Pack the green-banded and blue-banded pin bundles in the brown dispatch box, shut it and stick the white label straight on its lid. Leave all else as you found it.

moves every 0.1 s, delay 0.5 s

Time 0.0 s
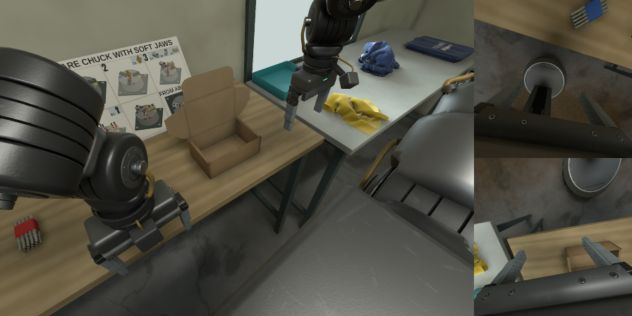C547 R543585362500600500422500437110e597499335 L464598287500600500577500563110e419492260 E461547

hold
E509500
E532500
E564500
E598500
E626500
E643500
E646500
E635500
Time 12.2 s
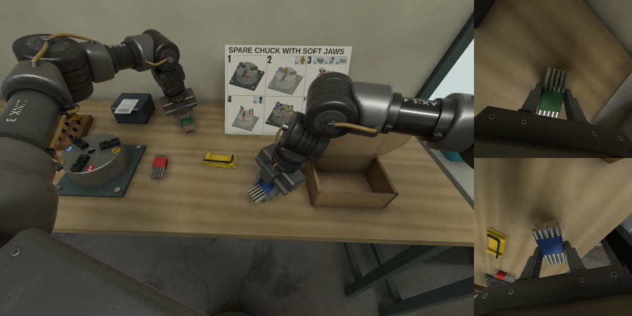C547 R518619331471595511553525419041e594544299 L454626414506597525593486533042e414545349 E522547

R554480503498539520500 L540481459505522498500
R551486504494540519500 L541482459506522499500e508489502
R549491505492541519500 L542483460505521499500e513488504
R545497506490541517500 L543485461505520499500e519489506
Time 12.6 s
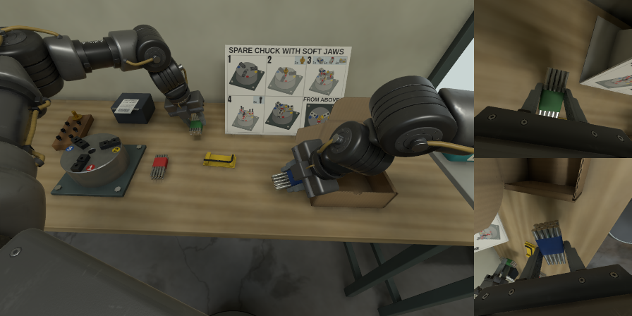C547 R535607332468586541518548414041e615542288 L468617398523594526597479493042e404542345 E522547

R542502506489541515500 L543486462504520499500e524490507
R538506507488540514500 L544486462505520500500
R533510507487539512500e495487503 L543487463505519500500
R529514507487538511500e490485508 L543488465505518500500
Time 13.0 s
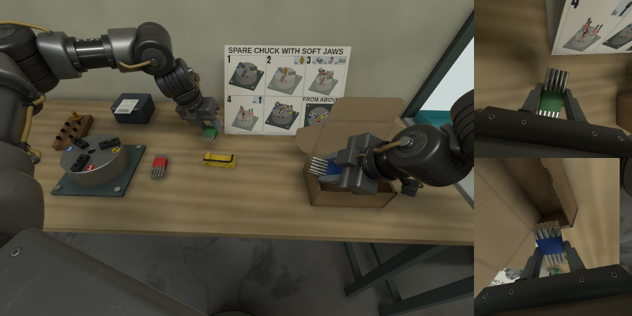C547 R556600333473579555461543419041e632542274 L484611382533591524590478462042e404539345 E522547

R525514507488536509500e487481510 L541490468504517501500
R519513505490528506500e488488510 L533492475503514501500
R513509504493520504500e490494509 L524495482502510500500
R506505501496511502500e495499505 L512496491501505500500
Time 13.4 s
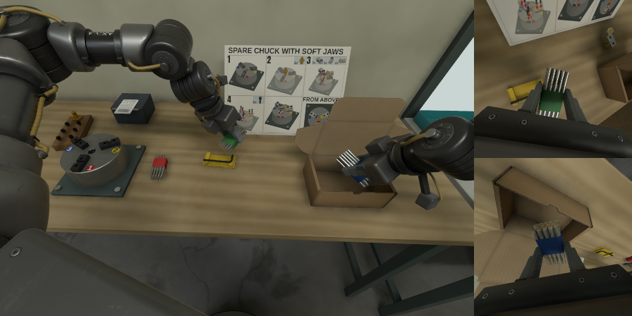C547 R573600336487582555415519451041e635540269 L501605366540590520575481437042e413535348 E522547

Re498499502
L499498499
hold
hold
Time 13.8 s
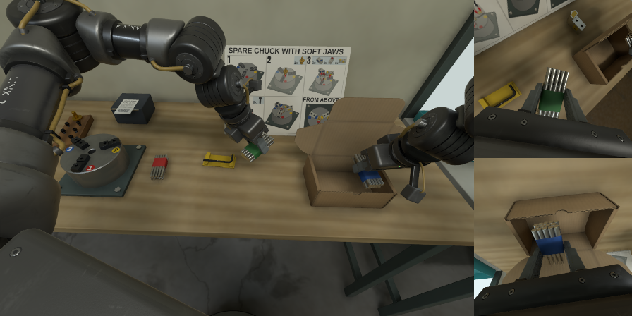C547 R583607339499590544400502495041e631534272 L517602354542589516559486420042e428531350 E522547

hold
hold
hold
hold
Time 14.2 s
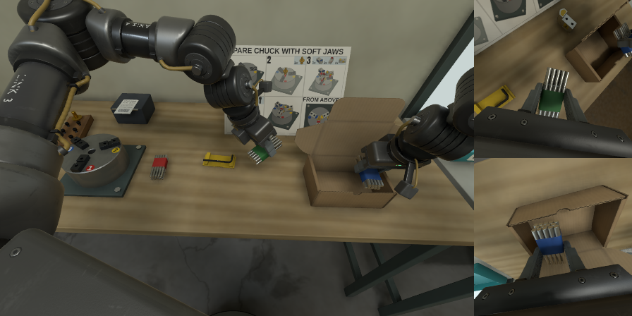C547 R585608339502592540400500505041e630534274 L520602352543589514555486418042e431530350 E522547

R500507502499500500500
R501517506498500500500
R502530510496499500500
R503536511495499500500
R502535508495500500500
R500529505496500500500e493517509
R500522501e495512506
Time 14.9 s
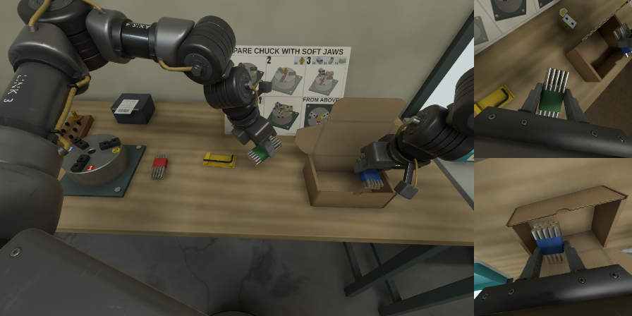C547 R585609340502592540400500504041e629535274 L520602352543589514555486418042e431530351 E522547

R499517500498500500512e496507504
R500509499e498503502
R500503500e499501501
Re501500499
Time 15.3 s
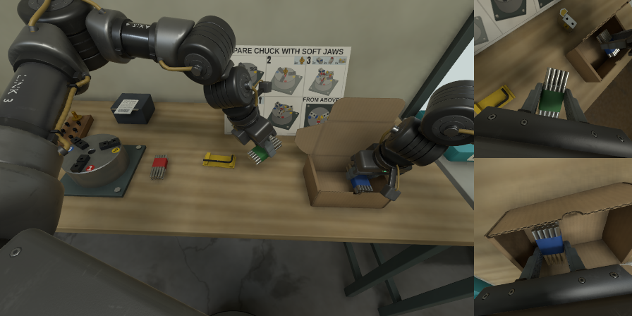C547 R586621344501594535400500503041e627544279 L520602352543589514555486418042e431530350 E522547

hold
hold
hold
hold
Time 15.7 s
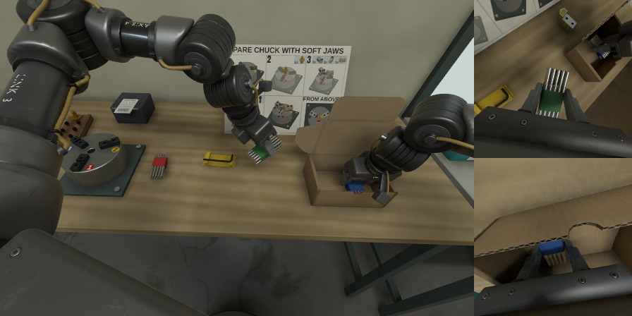C547 R586630345501595531400500504053e625547281 L520601352543589514555486418042e431530350 E522547

R500489498501500500500
R500477497503500500500
R500462495505500500500 L500498499
R501454492507498500500 L501498498500501499500
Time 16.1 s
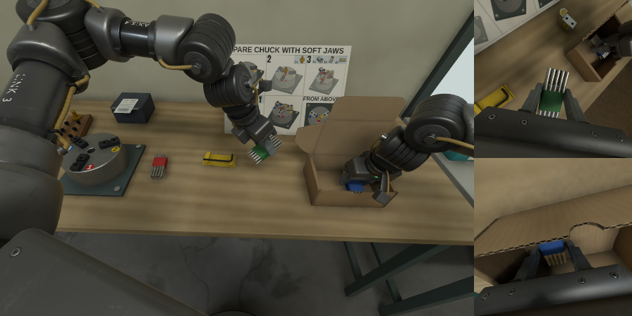C547 R586630345501595531400500504053e625547281 L520601352543589514555486418042e431530350 E522547

R508450493510492500500 L509498492501504499500
R518453495513485499500 L519498485501508500500
R530459499515479499500e538491450 L533497478502513501500
R539466502516475499500 L544496476503516501500
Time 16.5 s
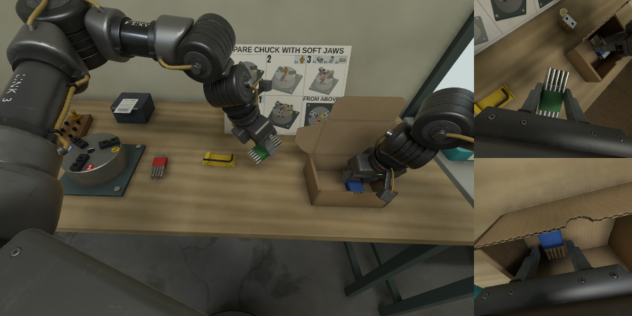C547 R586624344501594533400500504053e626544280 L520601352543589514555486418042e431530350 E522547

R545473506517473499500 L551497477504517501500
R547481509517473499500 L553498480504517502500e554494494
R548487513517474499500 L553499485504518502500e557494490
R546492517517474498500 L553502489505518502500e555497488
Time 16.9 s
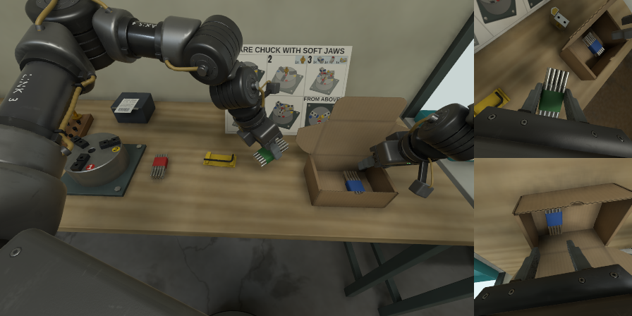C547 R591605342497588547401502490053e635536269 L525601348544589512549487414042e434530351 E522547

R542496522517474498500 L551508492504518502500e552502487
R536499527518474499500 L546513495504517502500
R524500532518476499500 L534515500503514502500
R513500535517478500500 L522514501502510501500
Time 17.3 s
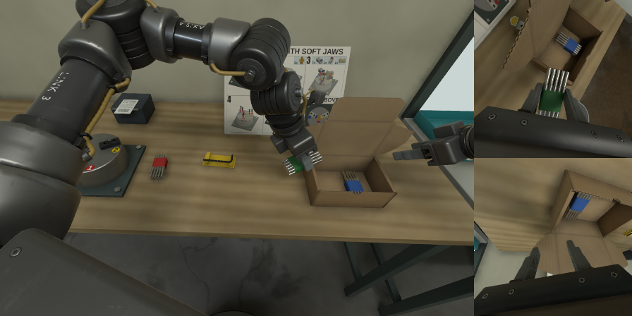C547 R608596345478576561411509456053e648540248 L545601339544590506527493404042e453529350 E522547

R501499532513483500500 L509509502501505500500
R494498524509488500500
R493497513505494500500
hold
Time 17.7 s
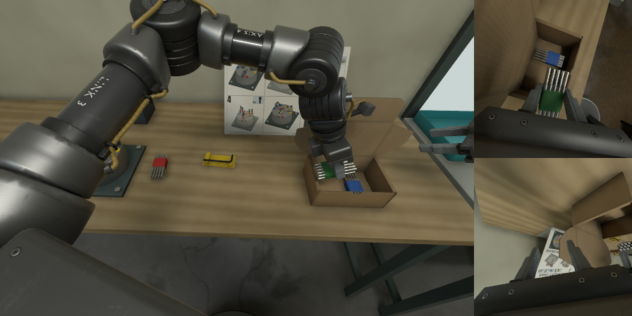C547 R623594353458563565428522434053e650547244 L563604337542591501506498400042e474529345 E522547

hold
hold
hold
L499506503500500503500
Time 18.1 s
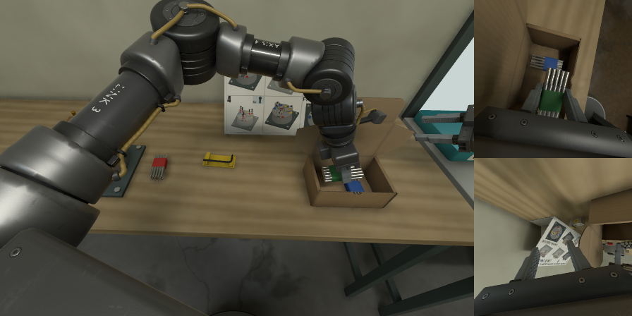C547 R625594365441551563448536423053e645550256 L569609337541591498497500400042e481532343 E522547

L499515505500501505500
L499528507501501508500
R501500500 L499535509501500510500
L498535507501500510500
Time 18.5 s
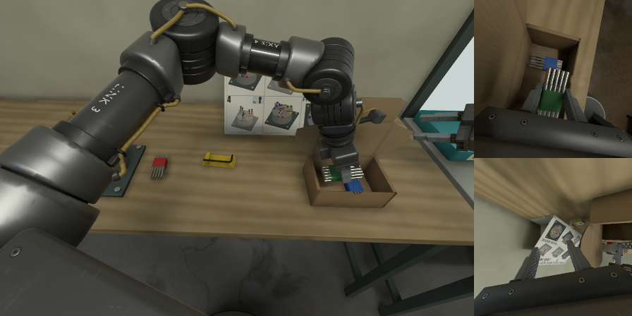C547 R625594366441550563448536423053e644551258 L569609337541591498497500400042e480532343 E522547

L499529505500500508500
L498523502500500506500
L499518501501500505511
L499510500
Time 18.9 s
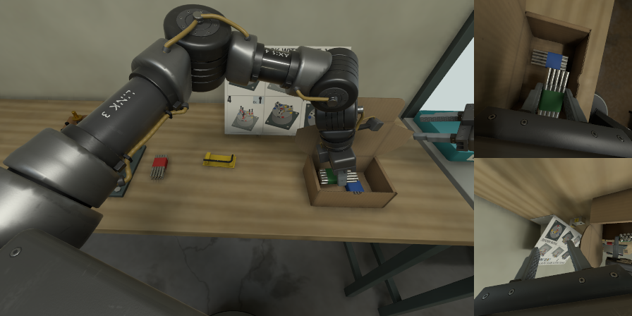C547 R625594366441550563448536423053e644551258 L569617339533594498496500400042e485535342 E522547

hold
hold
hold
hold
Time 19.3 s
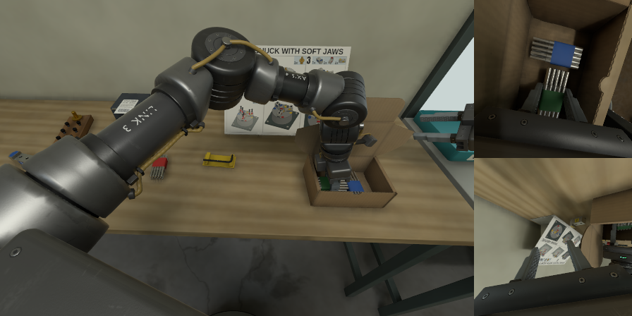C547 R625594366441550563448536423053e644551258 L569628341523597499496500400042e493541338 E522547

hold
L500488499499500497500e494491503
L500476497499500494500e484484508
L500462495500500489500e473479513
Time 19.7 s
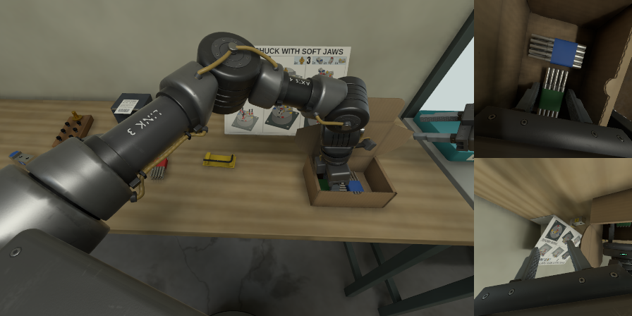C547 R625594366441550563448536423053e644551258 L569630341521598499496500400053e495543337 E522547

L499455492500500486497
L495454492501501482500
L490459494502502479494
L486466497503503477500
L484468500503503476496
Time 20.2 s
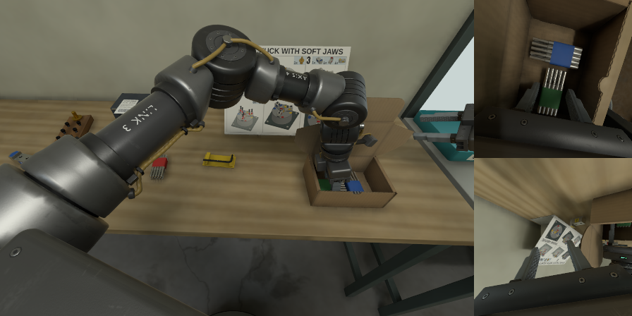C547 R625594366441550563448536423053e643551258 L569627341523597499496500400053e492540338 E522547

L483469503503504476500e437513516
L483468505503504476497e438517512
L484469508503504477500e441523508
L483471511503503477496e445527504
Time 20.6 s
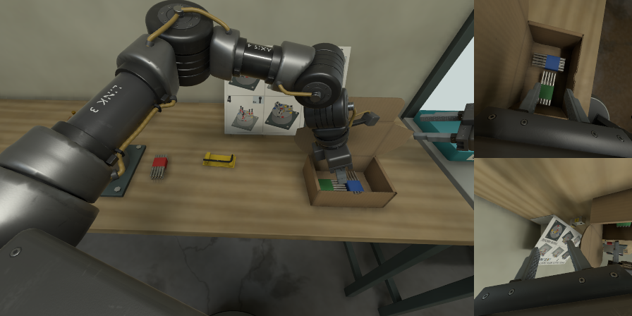C547 R625594366441550563448536423053e644551259 L567608338546589500495503400047e475534346 E522547

L483472515503503476500
L483474518502503476497
L484476522502504476500
L485478525503504476496
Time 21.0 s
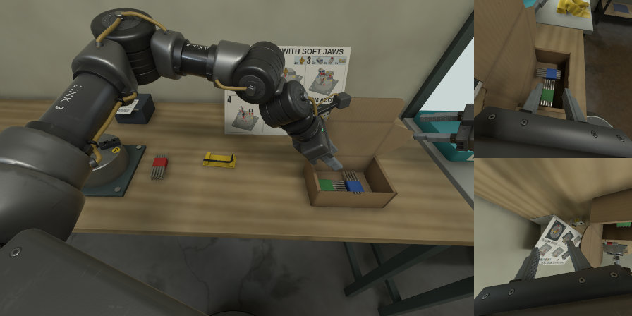C547 R625594366441550563448536423053e644551258 L561596339573568501492510401040e450538353 E522547

L486481528503503477500
L487485529503502478500
L489490525502502482500
L493494518502502487500
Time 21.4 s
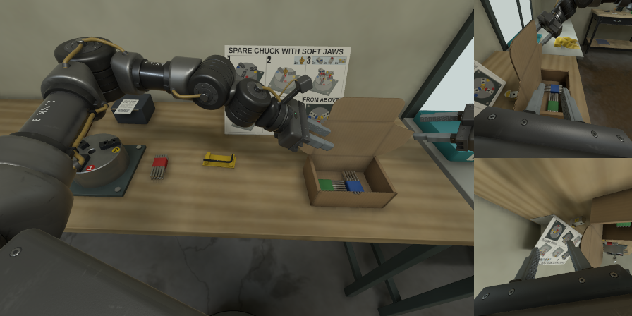C547 R625594366441550563448536423053e644551258 L554584344591542500492516402033e429550353 E522547

L497497510501501493500
hold
hold
hold
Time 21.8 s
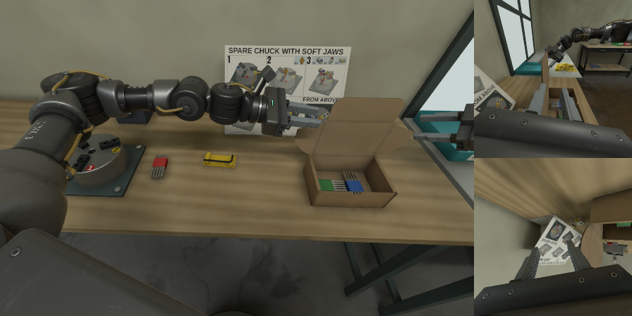C547 R625594366441550563448536423053e644551258 L548576355599512497494522403029e416564350 E522547

L500500500
L505500500
L513500500e513498504
L523500500500500500496e522499506
